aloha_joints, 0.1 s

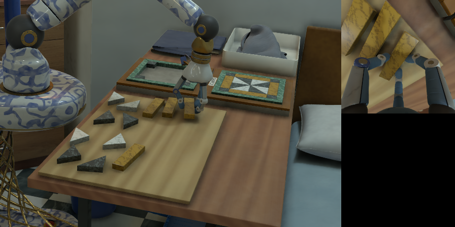R joints -39 50 -45 85 37 65 -27, 564 96 39, -8 -1 -100, 97 22 -8, 37, tips 0 -29 147, 20 14 145, -21 15 145. Torso joints 467. Base. Camera 831 -1498 723, -19 90 -40, 97 24 7
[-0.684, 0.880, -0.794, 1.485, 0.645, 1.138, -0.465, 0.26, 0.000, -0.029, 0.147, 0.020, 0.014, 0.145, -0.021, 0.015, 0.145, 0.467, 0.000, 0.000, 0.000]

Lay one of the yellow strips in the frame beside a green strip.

[-0.732, 0.830, -0.814, 1.504, 0.619, 1.165, -0.417, 0.16, 0.000, -0.022, 0.144, 0.017, 0.009, 0.143, -0.018, 0.011, 0.144, 0.467, 0.000, 0.000, 0.000]
